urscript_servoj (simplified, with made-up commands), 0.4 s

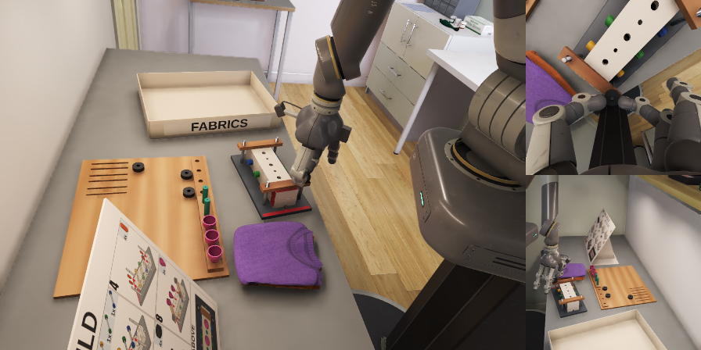R joints -32 30 -53 146 53 32 23, 352 -91 85, 1 0 -100, -26 -97 0, 18, tips 0 -23 159, 30 97 175, 0 18 161, -30 105 172. Torso joints 773. Camera 367 574 588, 10 -77 -62, -96 -23 14
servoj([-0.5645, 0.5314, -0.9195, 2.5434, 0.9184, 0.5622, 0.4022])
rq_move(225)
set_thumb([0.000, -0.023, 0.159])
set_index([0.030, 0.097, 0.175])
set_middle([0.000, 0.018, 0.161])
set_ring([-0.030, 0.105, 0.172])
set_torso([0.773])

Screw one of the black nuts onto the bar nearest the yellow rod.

servoj([-0.7211, 0.6645, -1.0887, 2.5426, 1.0179, 0.7270, 1.0616])
rq_move(250)
set_thumb([0.000, -0.015, 0.154])
set_index([0.030, 0.094, 0.176])
set_middle([0.000, 0.003, 0.153])
set_ring([-0.030, 0.100, 0.174])
